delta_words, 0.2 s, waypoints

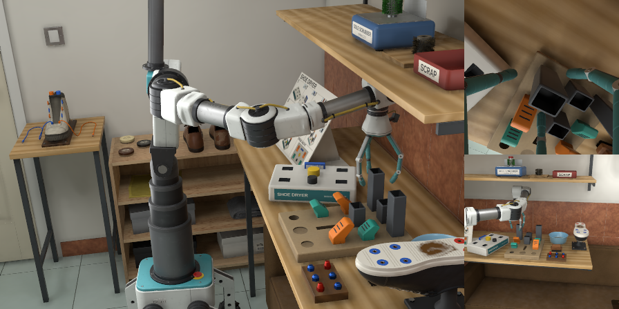R 387 760 1613, 0 100 1, 12 1 -99, 86, tips 0 -49 200, 43 25 200, -43 24 200. Base. Camera 888, -2 38 92, 100 5 0

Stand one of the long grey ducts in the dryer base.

R down 55 near 7 ccw 1 close 17t500510500i491495500m509495500 B500500500
